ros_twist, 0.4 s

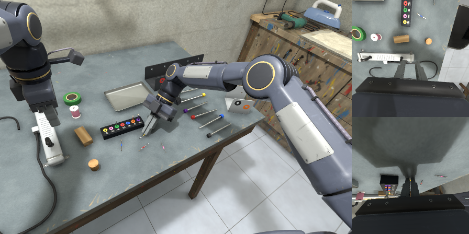R 579 3 16, -32 59 -74, -88 -48 0, 2. L 570 251 170, -1 0 -100, -99 -13 1, 26. Camera 165 147 554, 60 -36 -72, -39 -91 14

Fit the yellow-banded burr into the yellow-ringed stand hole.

right_twist: {linear: {x: 0.000, y: 0.007, z: 0.061}, angular: {x: -0.05, y: -0.30, z: 0.26}}
right_gripper: {position: 0.000}
left_twist: {linear: {x: 0.000, y: 0.000, z: 0.000}, angular: {x: 0.00, y: 0.00, z: 0.00}}
left_gripper: {position: 0.026}
